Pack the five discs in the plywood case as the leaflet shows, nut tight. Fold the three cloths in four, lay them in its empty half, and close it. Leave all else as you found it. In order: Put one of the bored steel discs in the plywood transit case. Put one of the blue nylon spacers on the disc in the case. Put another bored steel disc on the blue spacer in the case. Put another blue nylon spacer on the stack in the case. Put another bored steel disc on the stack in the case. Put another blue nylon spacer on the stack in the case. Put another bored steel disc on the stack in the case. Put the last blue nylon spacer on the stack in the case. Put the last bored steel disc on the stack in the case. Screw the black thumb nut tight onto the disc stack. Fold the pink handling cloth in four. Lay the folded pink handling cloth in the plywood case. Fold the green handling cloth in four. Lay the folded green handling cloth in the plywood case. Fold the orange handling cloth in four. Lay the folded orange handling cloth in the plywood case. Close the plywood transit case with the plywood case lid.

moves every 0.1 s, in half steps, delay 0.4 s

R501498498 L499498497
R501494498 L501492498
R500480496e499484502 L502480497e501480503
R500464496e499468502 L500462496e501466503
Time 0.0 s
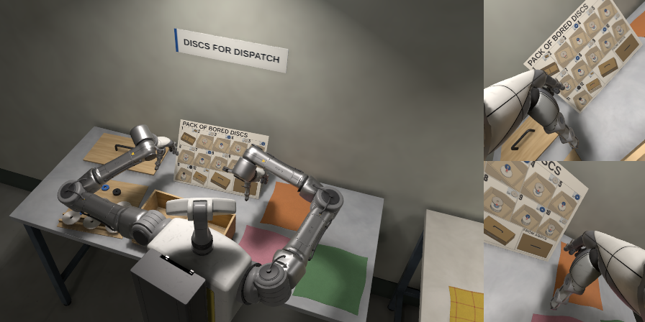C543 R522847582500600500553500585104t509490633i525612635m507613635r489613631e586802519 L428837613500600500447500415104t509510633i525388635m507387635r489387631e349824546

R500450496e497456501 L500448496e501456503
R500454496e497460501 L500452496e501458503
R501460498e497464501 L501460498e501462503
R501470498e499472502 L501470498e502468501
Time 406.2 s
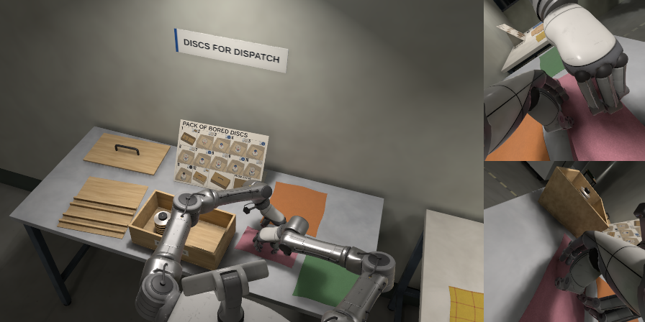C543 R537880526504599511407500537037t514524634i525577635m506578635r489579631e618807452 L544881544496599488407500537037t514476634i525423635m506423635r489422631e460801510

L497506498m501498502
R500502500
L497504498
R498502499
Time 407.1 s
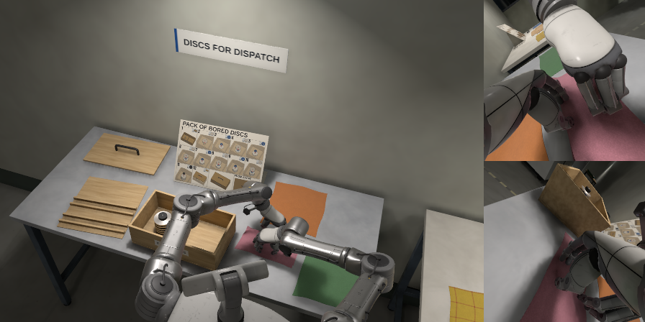C543 R537881526504599512407499537037t514524634i525577635m506578635r489579631e618807452 L544881544496599489407501537037t514476634i525423635m507423635r489422631e461802510

R501506498t501504500i500496500m500495500r500495500 Lt501495500i500505500m500504500r500505500
Ri500496500m500495500r500495500 Lt501495500m500505500
Rt501503500i500496500m500495500r500495500 Lt501495500i500505500m500504500r500505500
Rt500503500i500496500m500495500r500495500 Lt501495500i500505500m500504501r500505500
Rt500503500i500496500m500495500r500495500 L498506496t501495500i500505500m500504501r500505500
Rt500503500i500496500m500495500r500495500 Lt501495500i500505500m500504501r500505500
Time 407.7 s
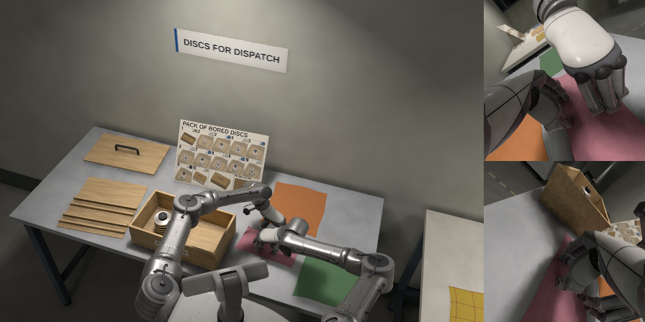C543 R537881526504599512407499537031t515527634i525575635m506574635r489575631e618808452 L544881544496599489407501537030t515473634i525426635m507426635r489426631e461802510

Rt501503500i500496500m500495500r500495500 Lt501495500i500505500m500504501r500505500
Rt501504500i500496500m500495500r500495500 Lt501494500i500505500m500504501r500505500
Ri500496500m500495500r500495500 Lt501494499i500505500m500499500r500505500
Rt501504500i500496500m500495499r500495500 Lt501493499i500505500r500505500
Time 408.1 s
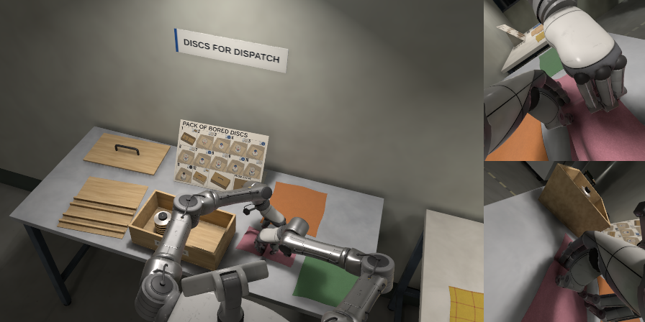C543 R537881526504599512407499537023t515530634i525571635m506568635r489569631e618808452 L544881544496599489407501537021t515469635i525432635m507431635r489432631e461802510

R499504497t501504500i500496500m500494499r500495500 Lt501493500i500505500r500505500
Rt501504500i500497500m500495500r500495500 Li500506500r500505500
Rt501504500i500497500m500496500r500495500 L497506498t501494500i500506500m500498501r500505500
Rt501504500i501497501m500495500r500495500 Lt501492499i500507499r500505500
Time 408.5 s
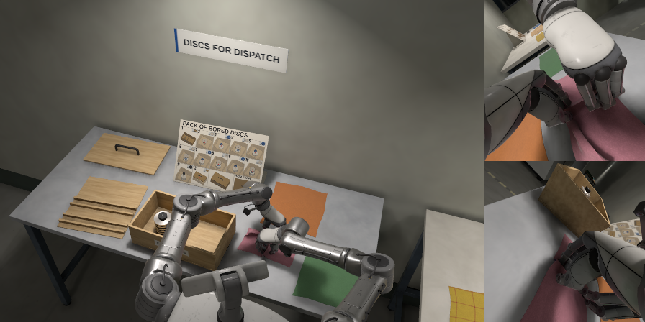C543 R537881526504599512407499537014t516533634i524566635m506562636r489562631e618808452 L544881544496599489407501537012t516464635i525439636m507433635r489438631e461802510

Rt501505500m500495500r500495500 Lt501494499i500504499r500503500
Rt501506500i500496501m500495500r500496500 Lt502485495i498508497m499503500r500499500
Rt501506500i500495500 Lt503474489i496514494m499507498r500499500
Rt501504499i500494499m500499499 Lt504467485i495518492m499508497
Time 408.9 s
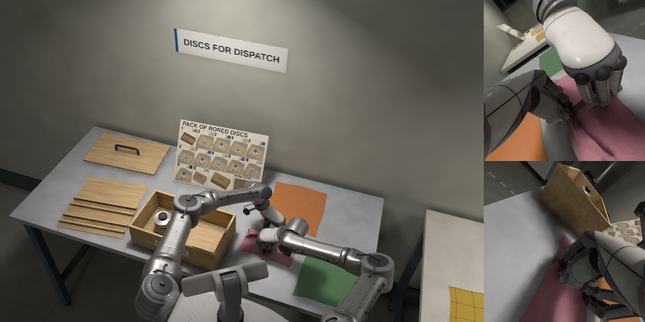C543 R537881526504599512407499537006t516537634i524561635m506557635r489556632e618808452 L544881544496599489407500537007t517460636i525444636m507431635r489444631e461802510

Rt501506498i500497499m500497498 Lt504468486m500506498
Rt502517495i498493497m499493497 Lt504468486
Rt503528490i497488495m499490496 Lt503471486i496521491
Rt504534486i496484493m499488494 Lt503471487
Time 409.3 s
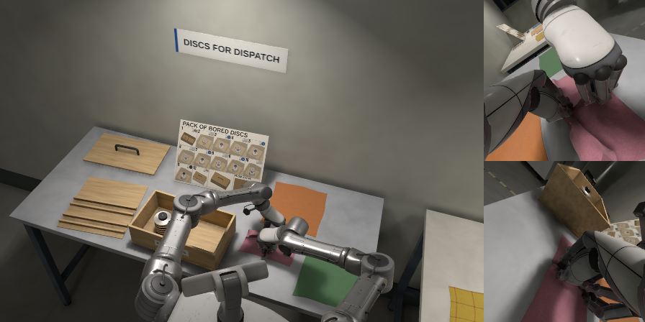C543 R537881526504599512407499537001t516538636i525556636m507554637r489552632e618807452 L544881544496599489407500537001t517458635i526447635m506435633r489445631e461802510

Rt504533486 Lt503472487
Rt504533486 Lt503472487i494520491
Rt504533486m497488494 Lt503473487m500503499
Rt504533486 Lt503473487i493521491
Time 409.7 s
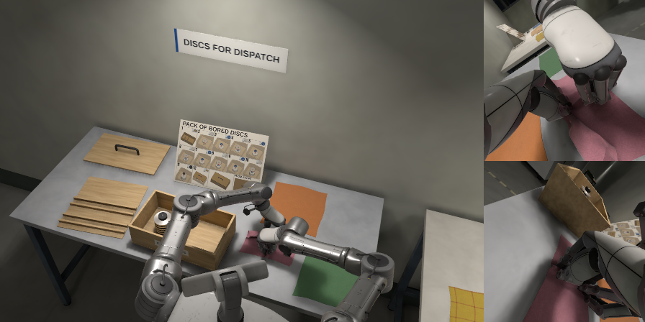C543 R537881526504599512407499537000t517539635i525555635m507554637r489552632e618807452 L544881543496599488407501537000t518454634i526443637m506438633r489445631e461802510

Rt504533486 Lt503473488
Rt504533486 Lt503474488
Rt504533486 Lt503473487r500501500
Rt504533486 Lt503473487
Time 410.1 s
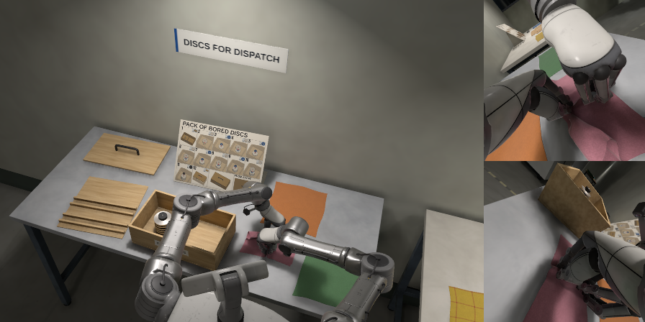C543 R537881526504599512407499537000t516539635i524554635m508554637r489552632e618807452 L544881543496599488407500537000t518452634i527442637m506438633r489445631e461802510

Rt504533486 Lt503473487
Rt504533486 L498502499t503473487
R500500496t504533486 L498496499t503473487
R500492496t504533486 L499490497t503473487
R499480497t504533486 L499478497t503473487
R497466498t504533486 L499466497t503474487
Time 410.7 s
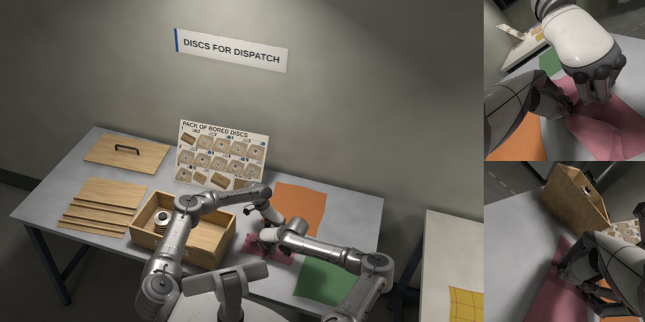C543 R537881526504599512407500537000t517539635i524554635m507555637r489552632e618807452 L544881544496599488407500537000t518452634i527442637m506438633r489446631e461802510

R497460498t504533486 L500458496t503474487
R498460496t504533486 L499456495t503473487
R496458495498500499500t504533486 L498458496t503474487
R493458496t504533486 L498460496t503473487m500501500e499480502
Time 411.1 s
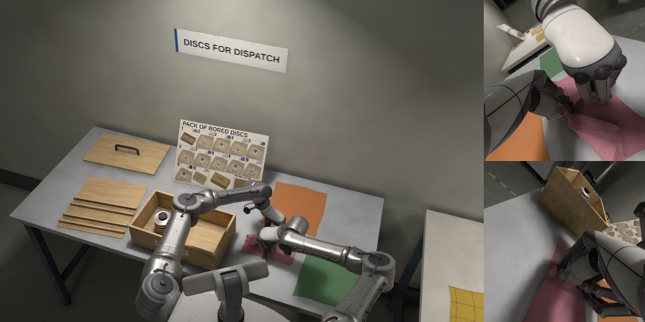C543 R537877526504599512407499537000t517539635i524554635m507555637r489551632e619805452 L544877544496599488407500537000t518452634i528442637m506440632r489446631e459800510

R493458496t504533486 L497458494t503473487e502474504
R492460493t504533486 L495458493t503473487
R492460493t504533486 L495458493t503473487
R492460493t504533486 L493460492t503473487
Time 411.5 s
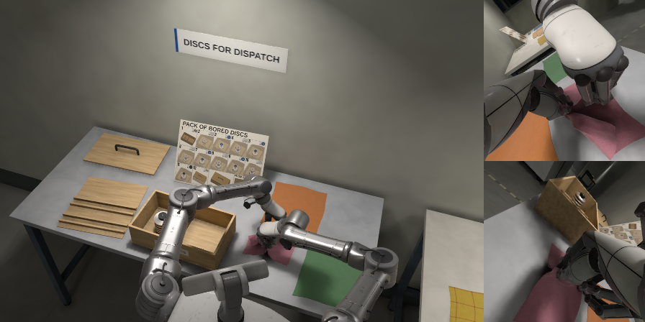C543 R536868526505599511407500537000t517539635i524554635m507555637r489551632e620800452 L544869543496599489407500537000t518452634i528442637m506440632r489446631e457795511

R492458493t504533486 L493460492t503473487
R492458493t504533486 L495460493t503473487
R492460493t504533486 L495458493t503473487
R492460493t504533486e498476503 L495458493t503473487
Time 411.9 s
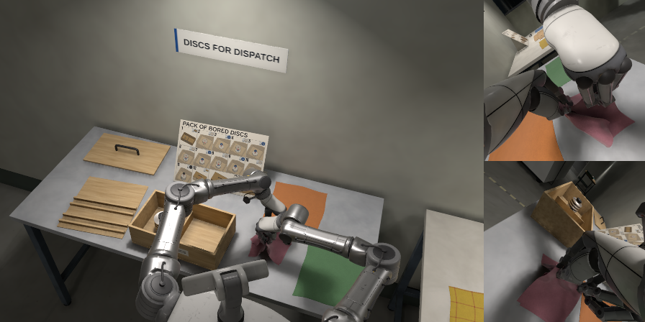C543 R535860525505599511407500537000t517539635i524554635m507555637r489551632e620795453 L543860542496599489407500537000t518452634i528442637m506440632r489446631e454789512

R492458493t504533486e498472503 L495458493t503473487
R492460493t504533486e498474503 L495460493t503473487e500478500
R492462493t504533486 L495462493t503473487e501476498
R495464493t504533486 L495464493t503473487
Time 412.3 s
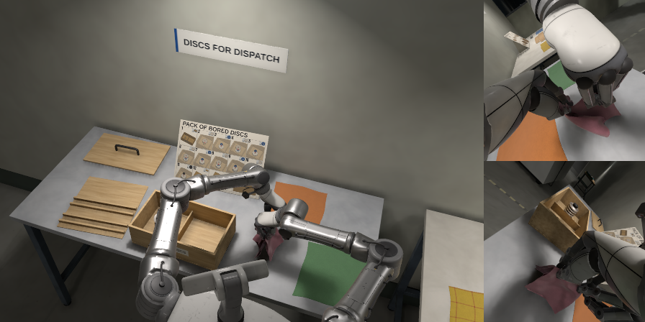C543 R533852524505599511407500537000t517539635i524554635m507555637r489551632e620790453 L542852541496599489407500537000t518452634i528442637m506440632r489446631e451784512

R497472494t504533486 L497470494t503473487
R495478497t504533486 L498478496t503473487
Rt504533486 L498490496t503473487
R499496497t504533486 Lt503473487
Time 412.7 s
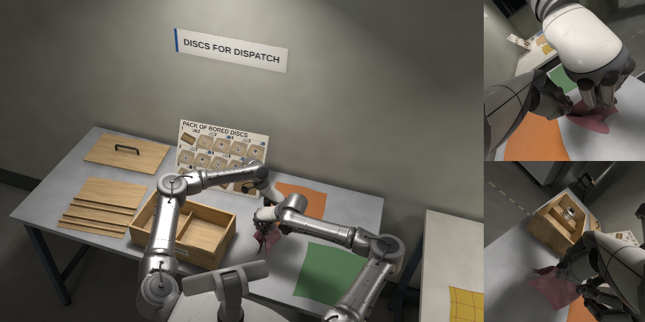C543 R532844523505599511407500537000t517539635i524554635m507555637r489551632e621785453 L541844540496599489407500537000t518452634i528442637m506440632r489446631e449779512

Rt504533486 Lt503473487
Rt504533486 Lt503473487
R499498497t504533486 Lt503473487
Rt504533486 Lt503473487
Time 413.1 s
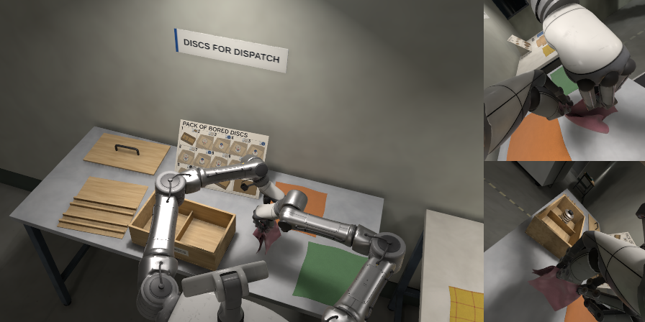C543 R531841523505599511407500537000t517539635i524554635m507555637r489551632e620784453 L541842540496599488407500537000t518452634i528442637m506440632r489446631e448777511

Rt504533486 Lt503473487
R498498496t504533486 Lt503473487
Rt504533486 Lt503473487
Rt504533486 Lt503473487
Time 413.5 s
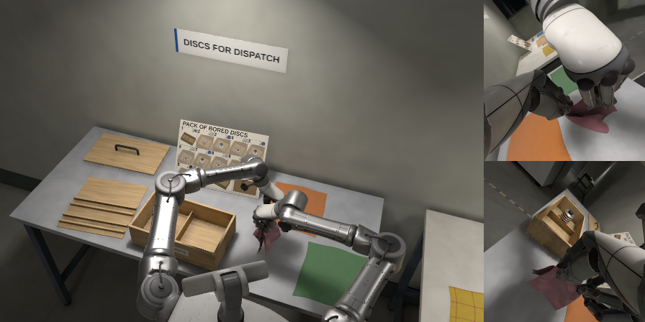C543 R532841523505599511407500537000t517539635i524554635m507555637r489551632e620784453 L541842540496599488407500537000t518452634i528442637m506440632r489446631e448777511

Rt504533486 Lt503473487
Rt504533486 Lt503473487
Rt504533486 Lt503473487
Rt504533486 Lt503473487
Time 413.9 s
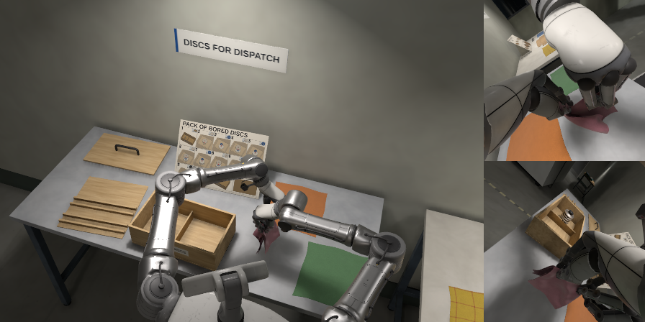C543 R531841522505599511407500537000t517539635i524554635m507555637r489551632e620784453 L541842540496599488407500537000t518452634i528442637m506440632r489446631e448777511

Rt504533486 Lt503473487
Rt504533486 Lt503473487
Rt504533486 Lt503473487
Rt504533486 Lt503473487
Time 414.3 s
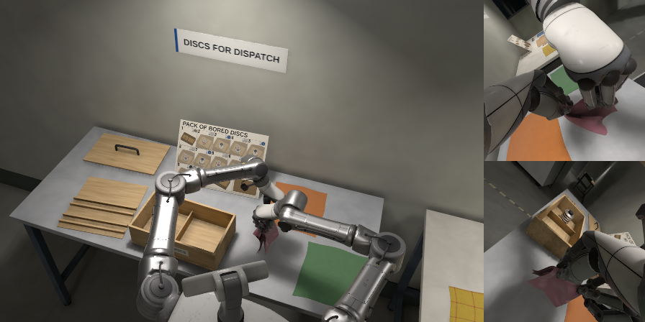C543 R531841522505599511407500537000t517539635i524554635m507555637r489551632e620784453 L541842540496599488407500537000t518452634i528442637m506440632r489446631e448777511

Rt504533486 Lt503473487
Rt504533486 Lt503473487
Rt504533486 Lt503473487
Rt504533486 Lt503473487
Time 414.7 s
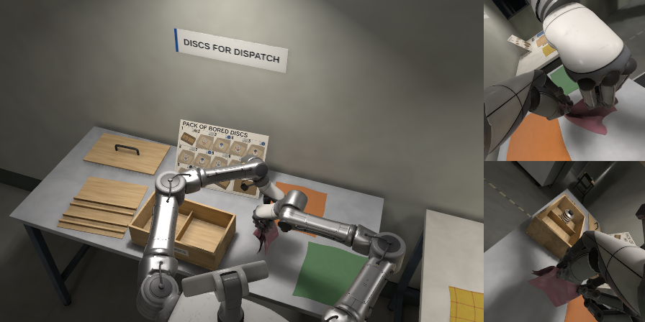C543 R531841522505599511407500537000t517539635i524554635m507555637r489551632e620784453 L541842540496599488407500537000t518452634i528442637m506440632r489446631e448777511

Rt504533486 Lt503473487
Rt504533486 Lt503473487
Rt504533486 Lt503473487
Rt504533486 Lt503473487
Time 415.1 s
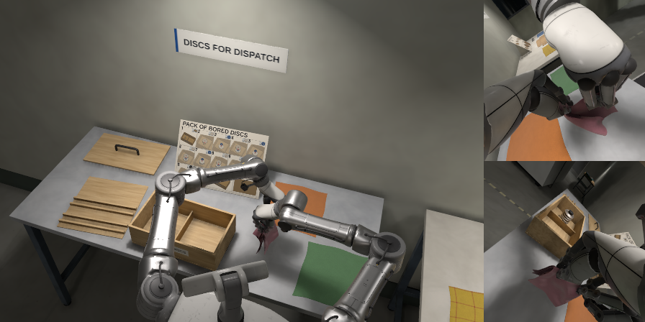C543 R531841522505599511407500537000t517539635i524554635m507555637r489551632e620784453 L541842540496599488407500537000t518452634i528442637m506440632r489446631e448777511

Rt504533486 Lt503473487
Rt504533486 Lt503473487
Rt504533486 Lt503473487
Rt504533486 Lt503473487
